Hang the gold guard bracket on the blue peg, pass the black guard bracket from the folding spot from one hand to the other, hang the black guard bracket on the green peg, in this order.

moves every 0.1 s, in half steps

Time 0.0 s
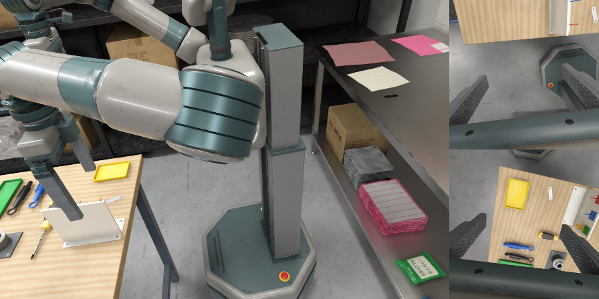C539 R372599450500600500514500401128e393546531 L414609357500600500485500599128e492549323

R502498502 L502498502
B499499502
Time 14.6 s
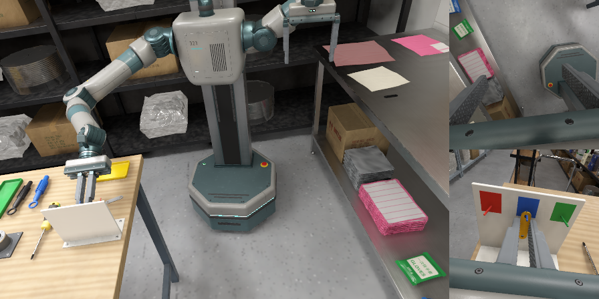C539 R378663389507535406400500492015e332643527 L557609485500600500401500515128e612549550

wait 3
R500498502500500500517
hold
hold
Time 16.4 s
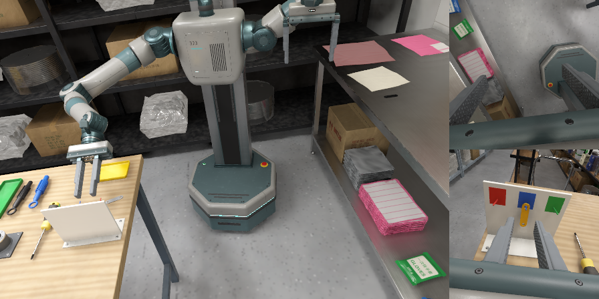C539 R377658404507535406400500492035e325641537 L557609485500600500401500515128e612549550

R499484534
hold
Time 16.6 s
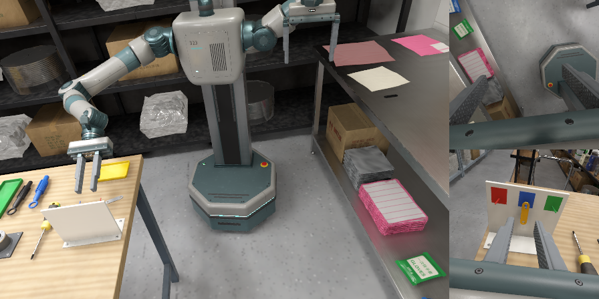C539 R376657406507535407400500492035e323640539 L557609485500600500401500515128e612549549

hold
hold
hold
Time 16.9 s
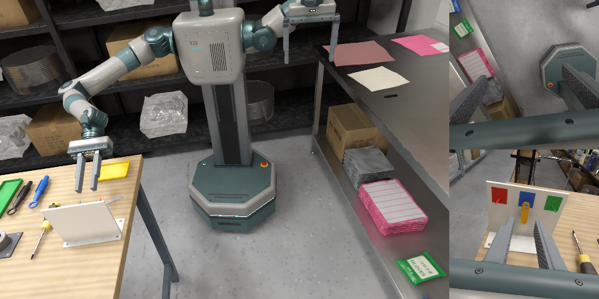C539 R376657406507535407400500492035e323640539 L557609485500600500401500515128e612549549

L516506508500492498500
L536516513502482498500
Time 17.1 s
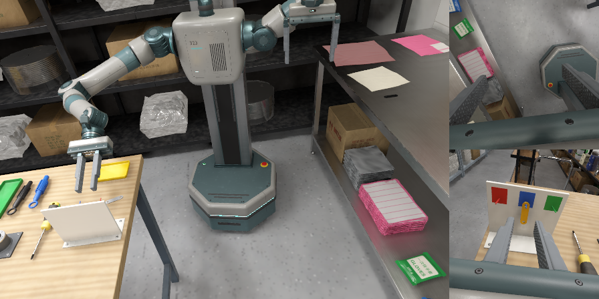C539 R376657407507535407400500492035e323640539 L558610485500600500401500513128e613549550

L558528519504470496500
L576534525504460496500
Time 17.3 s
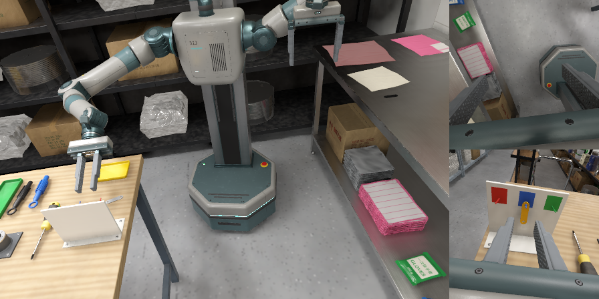C539 R376657407508535407400500492035e323640539 L561612486501600501400501507128e615551551

L585540532506454494500
L591542534504452494500
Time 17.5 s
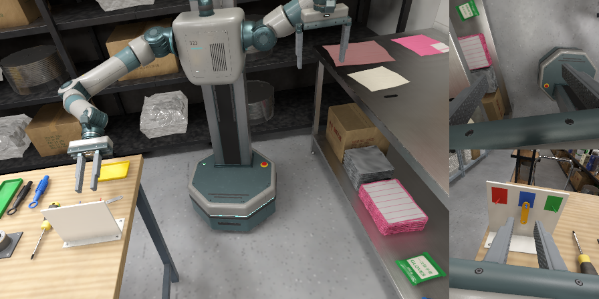C539 R377657407508535407400500492035e323640539 L570616489502600503400502492128e618556554

L593544536504450492500
L595546538504450492500e543562543
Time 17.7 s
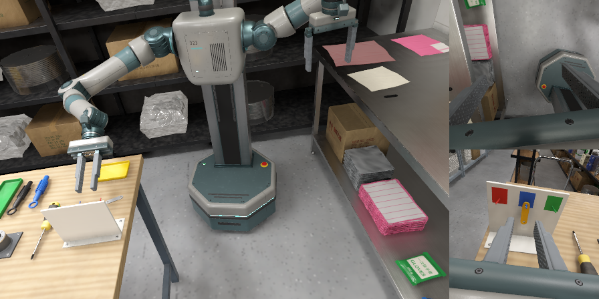C539 R377657407508535407400500492035e323640539 L577619491503600504402504478128e622561557

L595546540504450492500e531542553
L595546542502450492500e527534563
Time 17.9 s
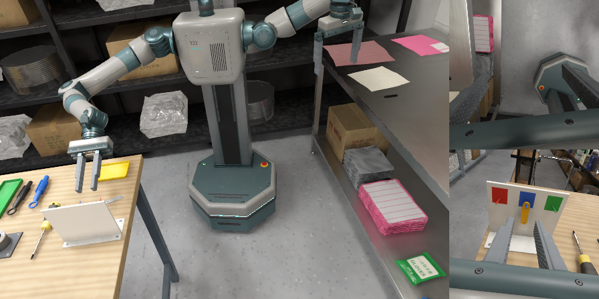C539 R377657406508535407400500492035e323640539 L585623494504600506406506465128e626566561

L597546546502450492500e525534566
L597548548500450494500e523538570
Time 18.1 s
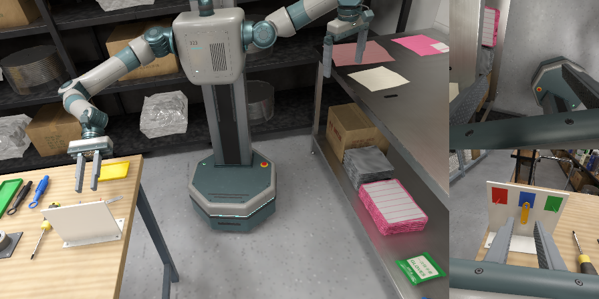C539 R377657407508535407400500492035e323640539 L592627498504600507412507453128e628568567

L599548550500450494500
L599548552500450494485
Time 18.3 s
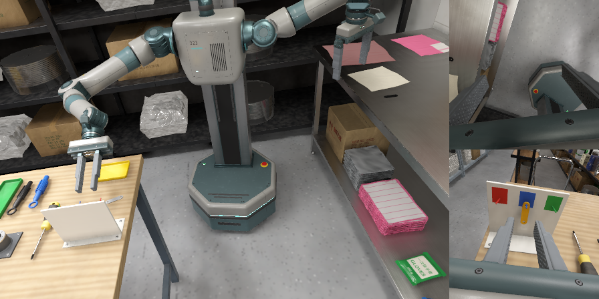C539 R377657407508535407400500492035e323640539 L600631501504600507419508441126e629572573

L601548554498448494500
L601550556498448494489
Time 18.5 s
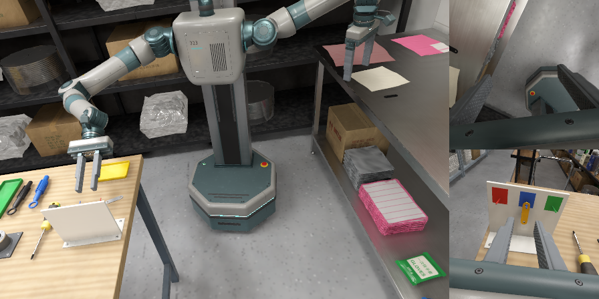C539 R377657407508535407400500492035e323640539 L608635505504600508429508430102e630573580

L601550560496448494500
L601552560496450494500
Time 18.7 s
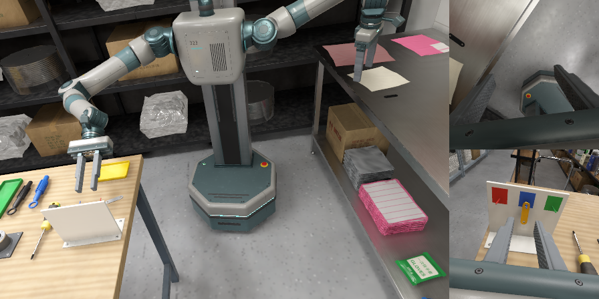C539 R377657407508535407400500492035e323640539 L616639510504600507439508421102e629573587

L601552562496450496500
L601552564496450498500
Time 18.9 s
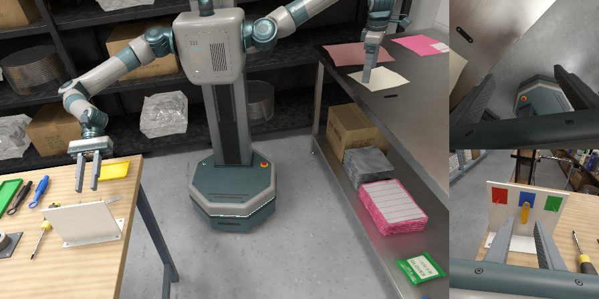C539 R377657407508535407400500492035e323640539 L622642513504600507448508415102e628572593

L603552568494450498500
L603552570494450498497
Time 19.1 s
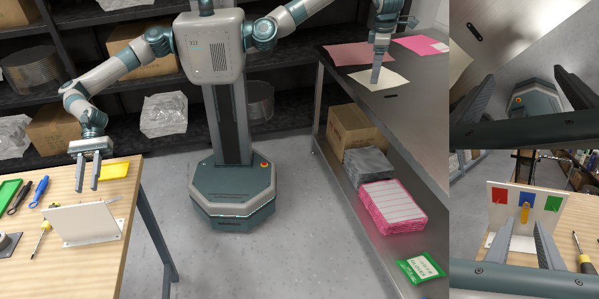C539 R377657407508535407400500492035e323640539 L632648520503600506463507407102e627572599

L603552572492450500497
L601554574492450500500
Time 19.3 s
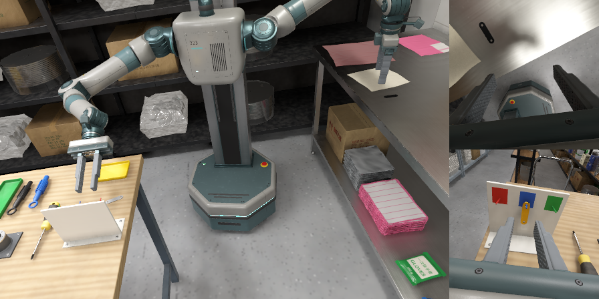C539 R377657407508535407400500492035e323640539 L640652525502600504476505403099e625572604

R498498502 L601554574492452502500
L597552574492454502500
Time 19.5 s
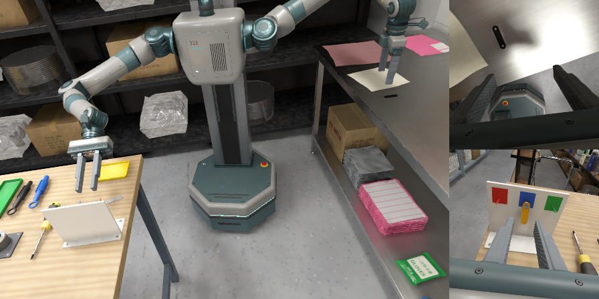C539 R377657407508535407400500492035e323640539 L648657531501600502489502401099e624573609

L583544564494460502500
L563534551496468500500
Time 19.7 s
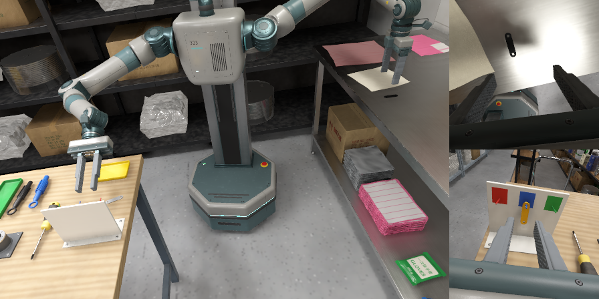C539 R377657407508535407400500492035e323640539 L654660536500600501501501400099e623575612

L539520533498480500500
hold
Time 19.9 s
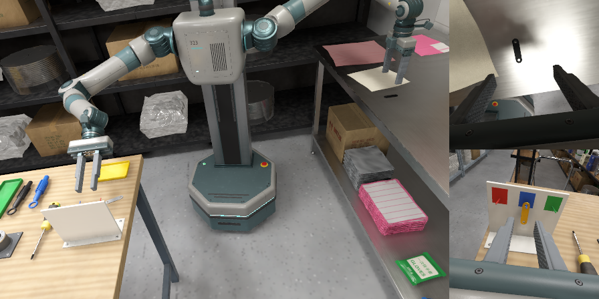C539 R377657407507535407400500492035e323640539 L657662539500600500506500400099e623575614

hold
hold
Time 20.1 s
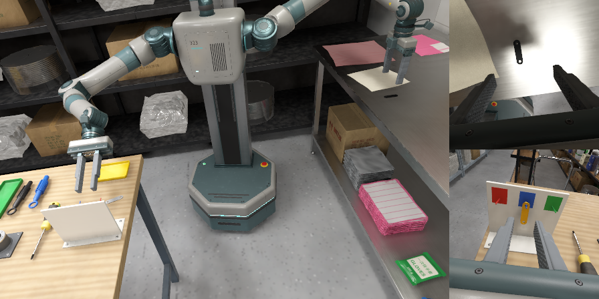C539 R376657406507535407400500492035e323640539 L658662539500600500507500400099e623576614

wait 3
L498496504
hold
hold
L498496504
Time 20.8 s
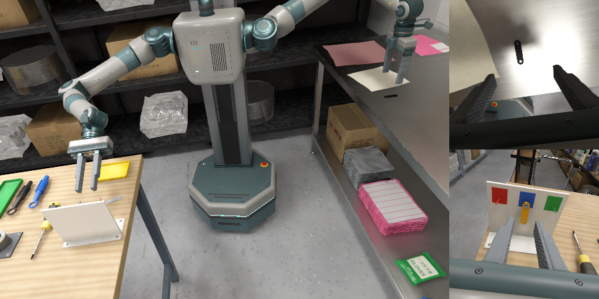C539 R377657407507535407400500492035e323640539 L658662539500600500507500400099e623575614

hold
hold
L498516504500500500485
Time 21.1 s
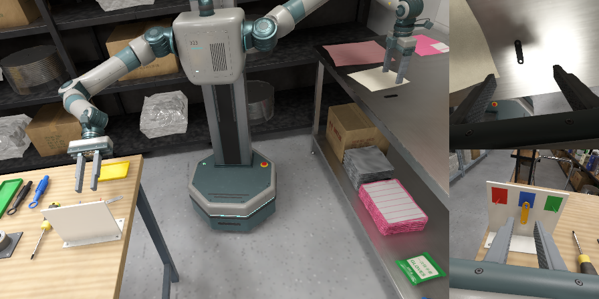C539 R377657407507535407400500492035e323640539 L658662539500600500507500400099e623575615

L500536508500500500460
L502564510500500500468
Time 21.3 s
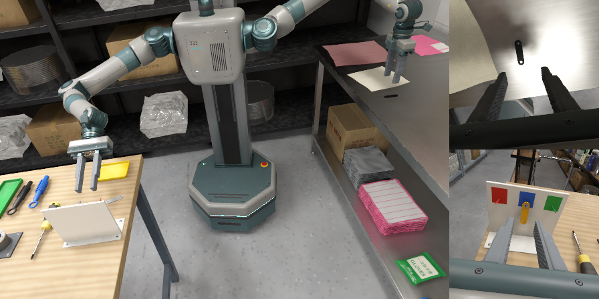C539 R376657407507535407400500492035e323640539 L658665540500600500507500400055e623576614

L504580514500500500482
L502582512
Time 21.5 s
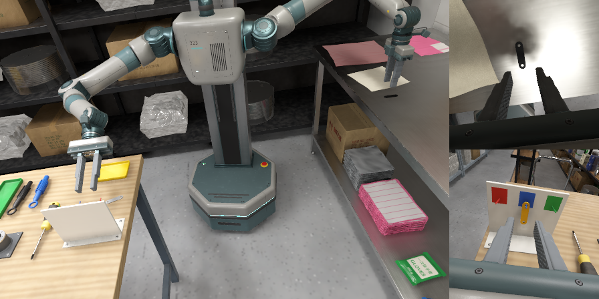C539 R376657407507535407400500492035e323640539 L658672541500600500507500400041e624578614

L502576512498498500495
L500562508
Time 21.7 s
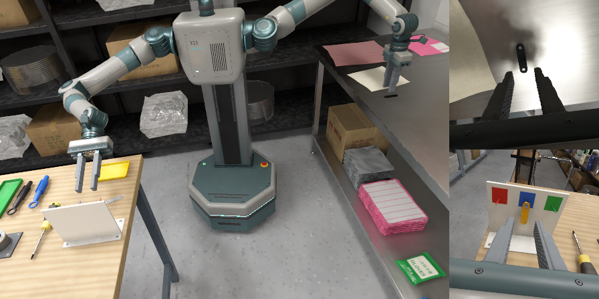C539 R377657407507535407400500492035e323640539 L658678541499600500507500400036e625580614

L500550506
L498532502500500498500
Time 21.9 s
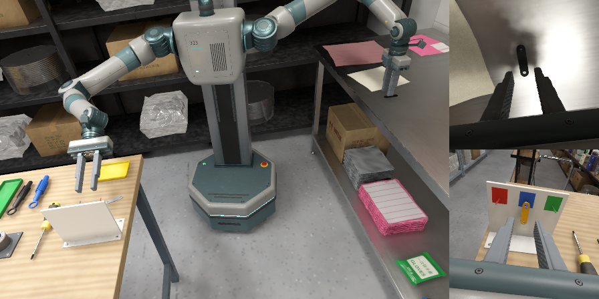C539 R377657407507535407400500492035e323640539 L658682542499600500508500400036e626581613

hold
hold
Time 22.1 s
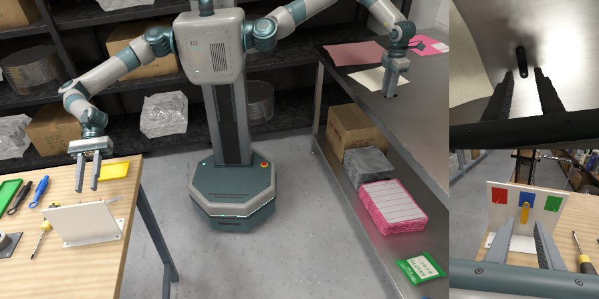C539 R377657406507535407400500492035e323640539 L658684541500600500507500400036e626582613

L498500504500500500500
hold
hold
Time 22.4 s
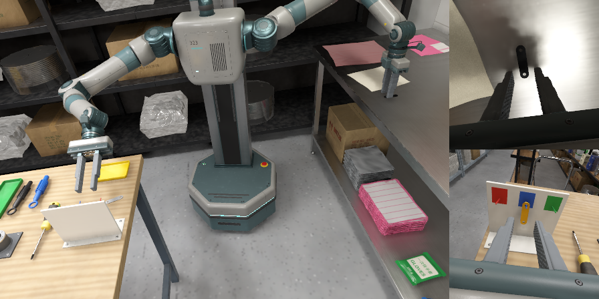C539 R377657407507535407400500492035e323640539 L658684542500600500507500400036e626582613

L500498502500500500494
L500502502
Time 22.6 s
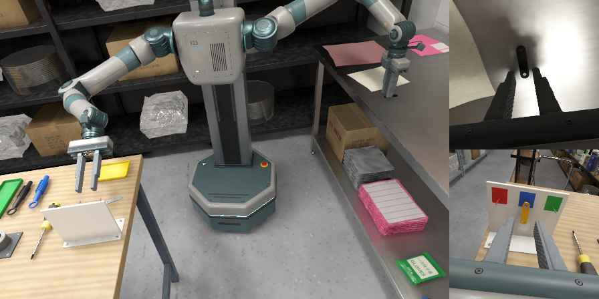C539 R377657407507535407400500492035e323640539 L658684542500600500507500400030e626582613

L500506502500500500496
L500508502
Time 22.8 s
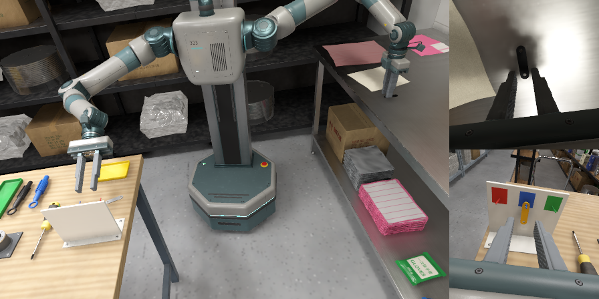C539 R377657407507535407400500492035e323640539 L658685542500600500507500400026e626582612

L500510500
L500508500
